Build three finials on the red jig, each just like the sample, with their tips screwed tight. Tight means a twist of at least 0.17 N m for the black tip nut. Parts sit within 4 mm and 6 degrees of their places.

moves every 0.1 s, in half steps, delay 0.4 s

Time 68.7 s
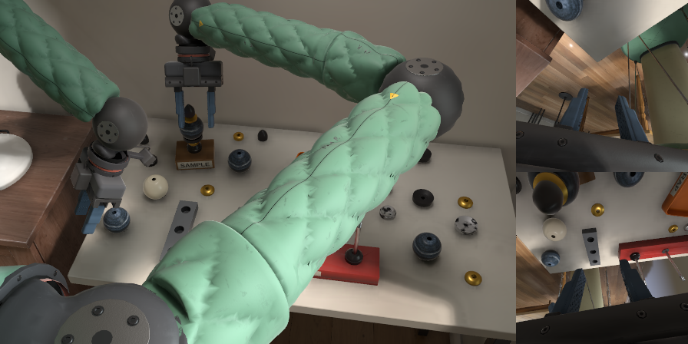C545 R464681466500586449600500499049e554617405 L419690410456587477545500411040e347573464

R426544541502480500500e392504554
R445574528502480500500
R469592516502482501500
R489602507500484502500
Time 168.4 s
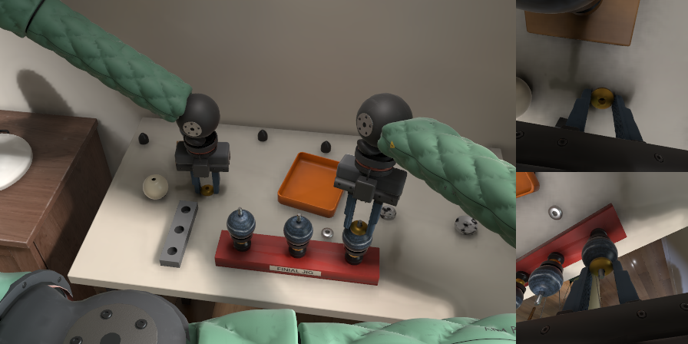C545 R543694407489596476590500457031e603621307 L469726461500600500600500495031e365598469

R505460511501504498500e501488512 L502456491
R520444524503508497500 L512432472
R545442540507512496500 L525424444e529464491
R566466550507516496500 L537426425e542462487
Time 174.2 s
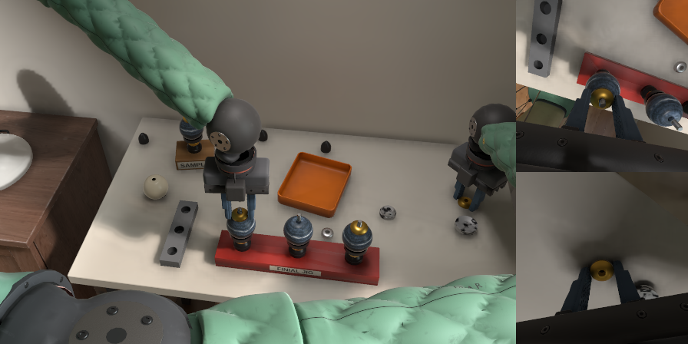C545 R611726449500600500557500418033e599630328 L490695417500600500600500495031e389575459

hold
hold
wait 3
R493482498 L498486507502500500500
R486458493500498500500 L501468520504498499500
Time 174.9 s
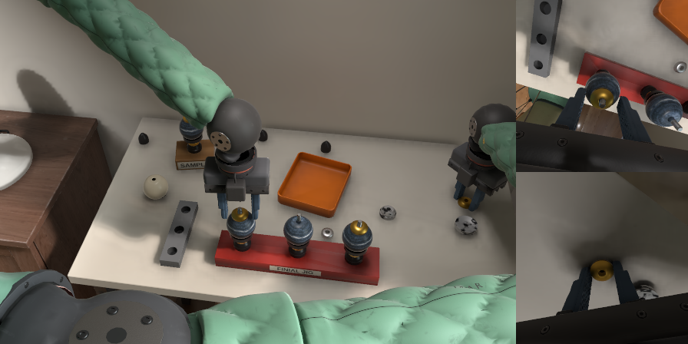C545 R611726449500600500557500417031e599630328 L490695417500600500600500495046e389575459

R464442486500496500500 L503470547506498499500e492492500
R432444474500494500500 L507494577508496500500e497510505
R405450466500492500500 L508516599510496500500e502524508
R398456464500492500500 L511526609512496499500e506530509
R401460465500492500500 L510526607514496499500e512528505
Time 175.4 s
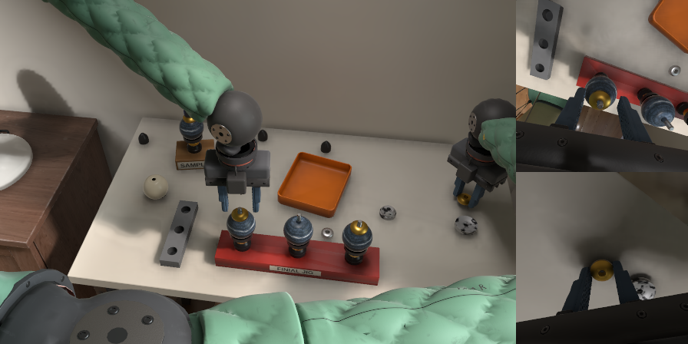C545 R610723449500600500557500418031e600629327 L490693419500600501600500495046e388574459

R400460463498492500500 L512526606514494499500e514534507
R400458461499492502500 L512524604514496499493e516536506
R400458461499492502500 L512524604513496501500e520538505
R400458463500492500500 L510524605513496501500e524540504
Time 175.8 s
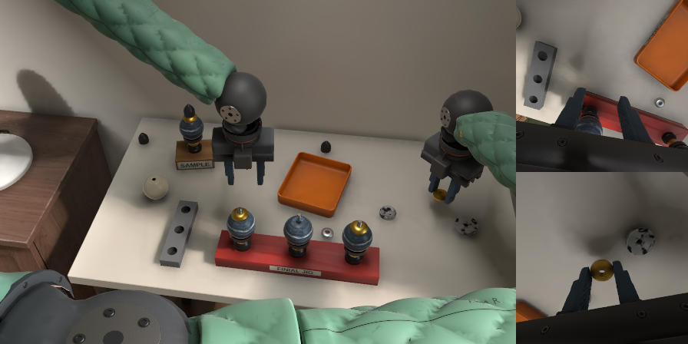C545 R590712442501600500562500421031e601625319 L492695441500600509600500498046e386575460

R398458464500492500500 L510524607514496499500e526542504
R396458464498492500500 L512524606514496499500e530546503
R396458462499492502500 L512526606514496499500e532550502
R396458462499492502500 L513524608515496500500e533550500
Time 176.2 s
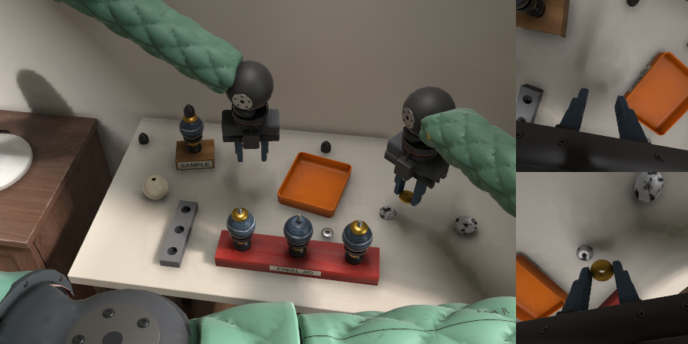C545 R570704434500600500566500425031e602622314 L495701463499599517600501502039e387579461

R398460464500492500500 L510522605515494500500e532560502
R398458464500492500500 L509522595512496499500e521580509
R398458464498492500500 L506516575510498500500e513578509
R405462466498492500500 L502510549508498500500e515554502
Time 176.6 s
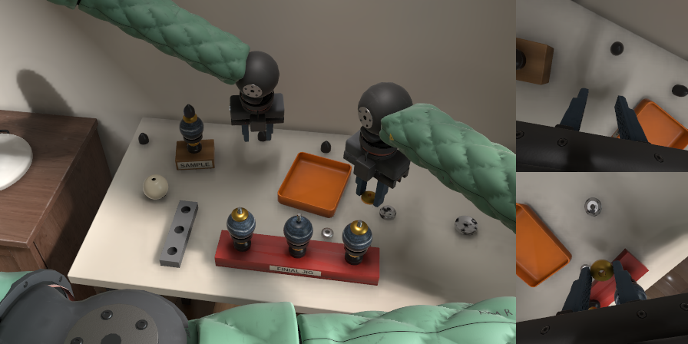C545 R549695426500600500570500429031e602621313 L498707486499597526600500505039e390585461

R420468470500494500500 L501502520
R445478479500496502500
R475492490
R493502498 L499496496
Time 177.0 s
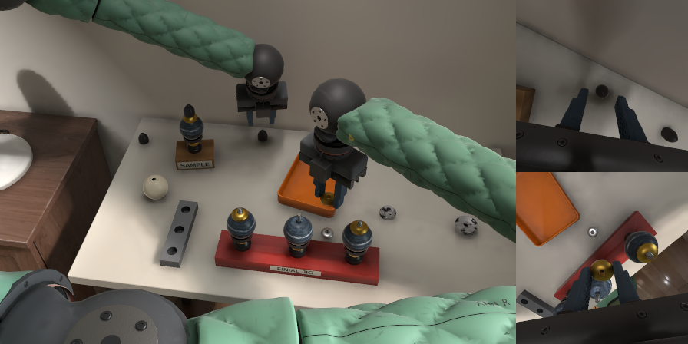C545 R528688419501600500574499433031e602619317 L500712505497594533600501508039e392596463

R500504500
R500502500
R498500500
hold
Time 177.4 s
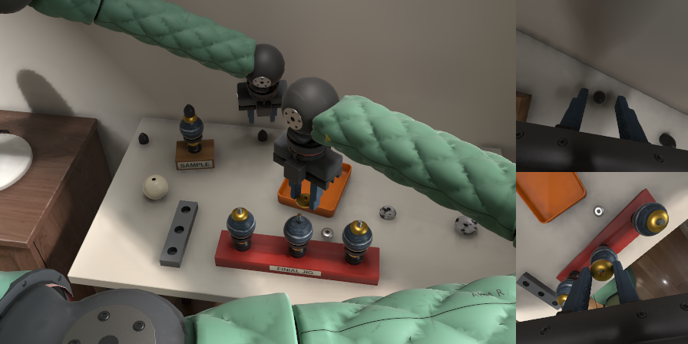C545 R519685416500600500576500435031e602619321 L500712506497594534600500508039e393598463

hold
hold
R494498491
R488500486
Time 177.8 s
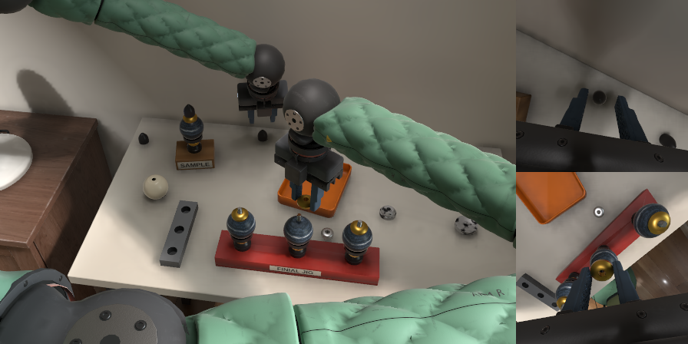C545 R520686416500600500576500435031e602619321 L500712506497594534600500508039e393598463

R484504483
R484504485
R489504488
R492504494
R495506495
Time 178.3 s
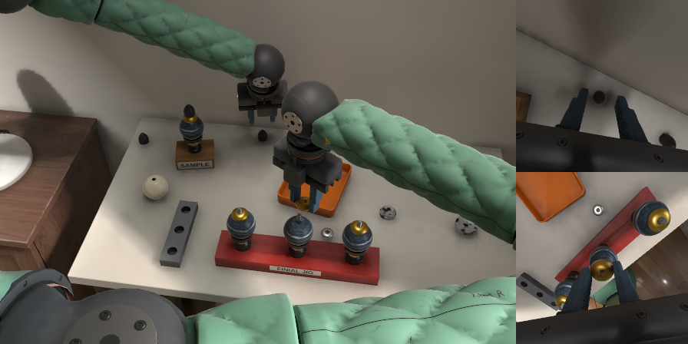C545 R519686415500600500576500435031e602619320 L500712506497594534600500508039e393598463

R497506497
R498506499
R498506499
R498508499
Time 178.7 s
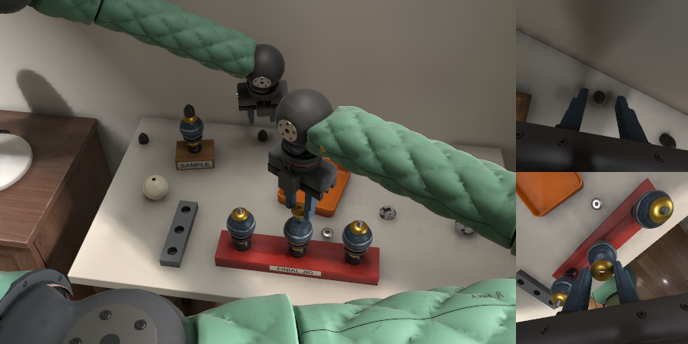C545 R517688413500600500576500435031e602620320 L500712506497594534600500508039e393598463

R498506499
R498502499
hold
R498498499
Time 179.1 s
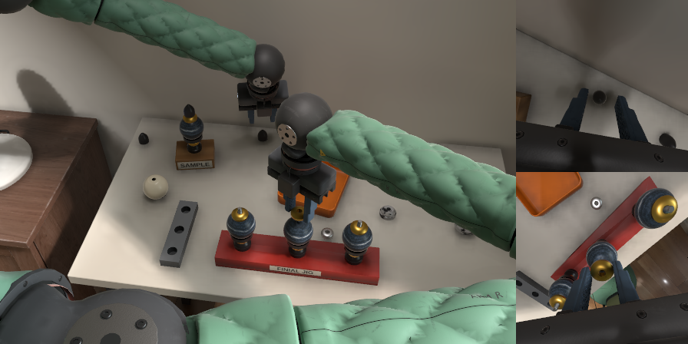C545 R517689413500600500576500435031e602621320 L500712506497594534600500508039e393598463

hold
R498498499 L498500499
R498508499 L498520499
R498518499 L497542497
R496516499 L497554497e526556498
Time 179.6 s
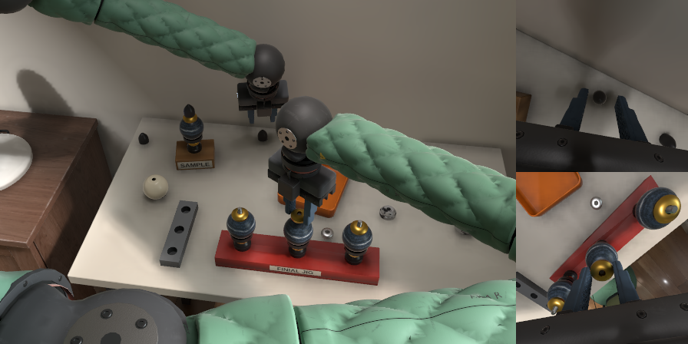C545 R517691413500600500576500435031e601621320 L500712506497594534600500508039e393598463

R496508499 L499546496e526548496
R498508499 L499532496e521536495
L498516499e514530497
Le510522498
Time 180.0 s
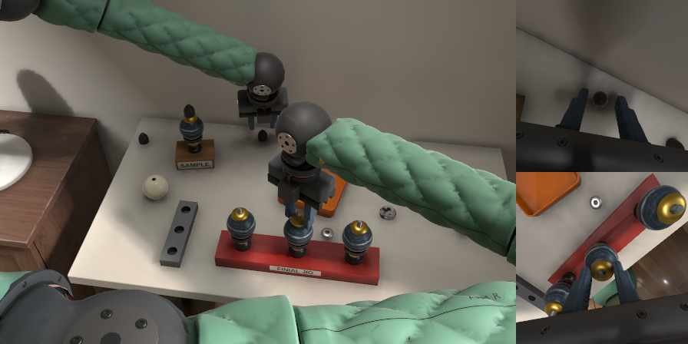C545 R517694413500600500576500435031e601622321 L500718506497594534600500508039e393601463

hold
hold
L498498499500500500475
L498498499
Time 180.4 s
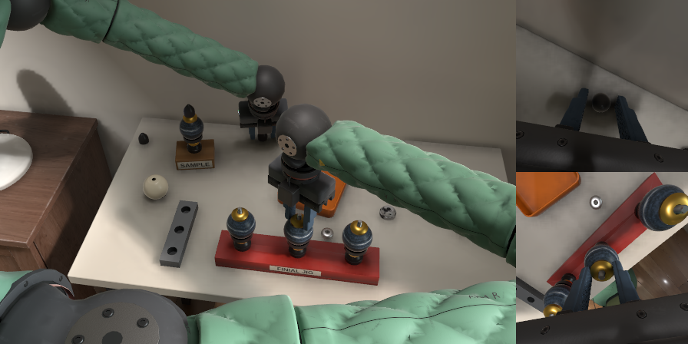C545 R517695413500600500576500435031e601623321 L500725506497594534600500508039e395606463

hold
hold
hold
hold
hold
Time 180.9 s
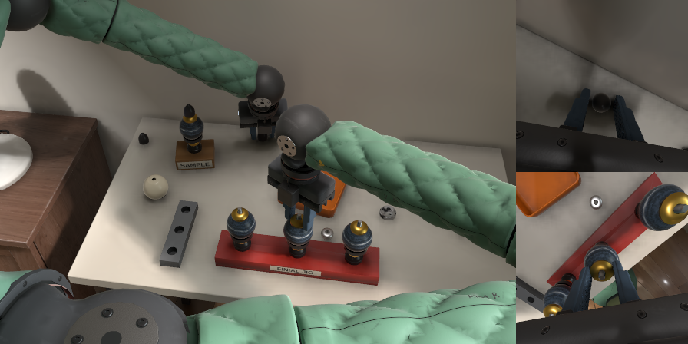C545 R517695413500600500576500435031e601623321 L500725506497594534600500508033e395606463

hold
R498498499500500500515
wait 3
R502484501 L496482493
R511464510 L497458486500502500500
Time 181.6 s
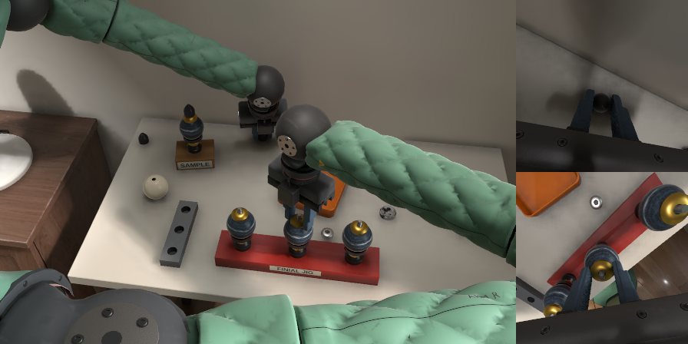C545 R517695413500600500576500435031e601623321 L500725506497594534600500508024e395606463

R531460525 L493440463500504500500e496470499
R557474546e499488504 L488440429500510498500e491454498
R574492558e498492509 L488448404500512500500e491456496
R582500564 L489452398500514500500e495460495
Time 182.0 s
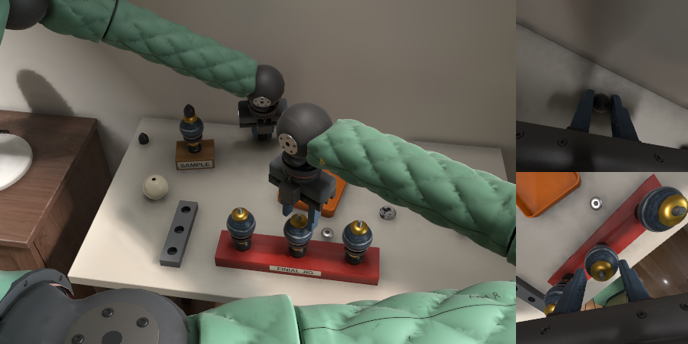C545 R518693413500600500576500435046e601623321 L500723505497594534600500508024e395605463

R584504566500500498493 L488456396498514500500e497464495
R582502566 L487456396498514500500e498462492
R582502566 L486454392498514500500e500466492
R580502565 L486454394500512500500e504470491
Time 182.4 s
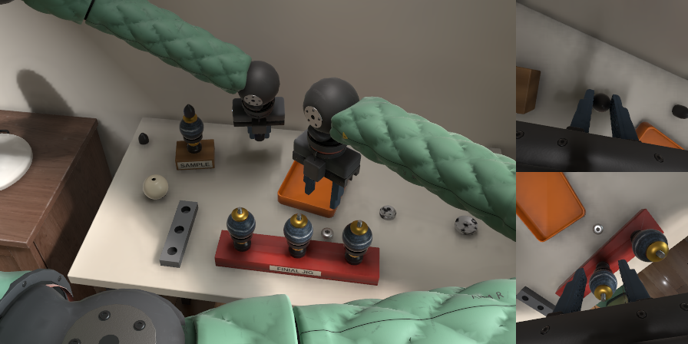C545 R528689421500600500576500435046e602620320 L499713493500594535600500502024e391594463

R570500557 L487454396500512500500e504470491
R557500546 L486454394500514500500e509468487
R536498530 L486452394498514500500e509470487
L487454396498514500500e513474486
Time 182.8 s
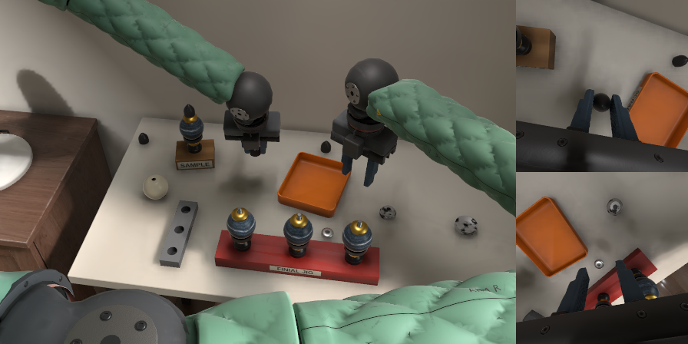C545 R548691437500600499576500435039e601620323 L496703468504594534600500490024e388582461

R500496502 L487456396498514500500e515474486
L486454394500514500500e520470483
L488458402500512500500e522474482
L490464418500510500500
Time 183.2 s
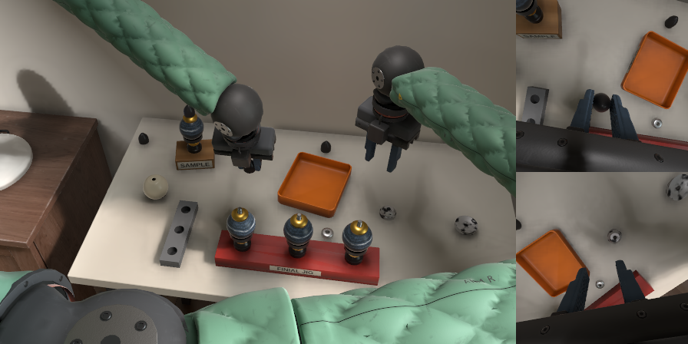C545 R559691446500600499576500435039e600620327 L494694447507594534598500481024e388573458

L492476442
L494492477498504500500
L498502499
L497504505500500500500
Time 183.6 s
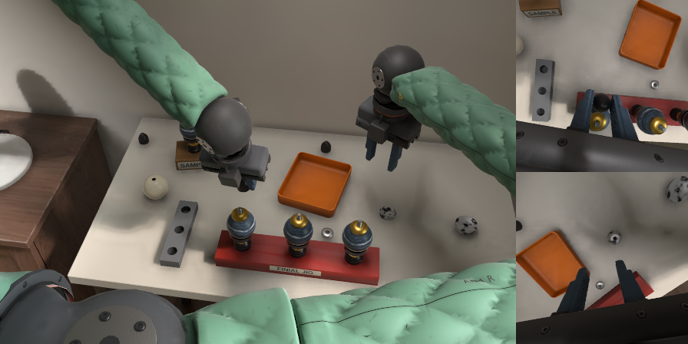C545 R559691446500600500576500435039e600620327 L492685426510594533596500471024e390564454

L499502502
L498500500
hold
hold
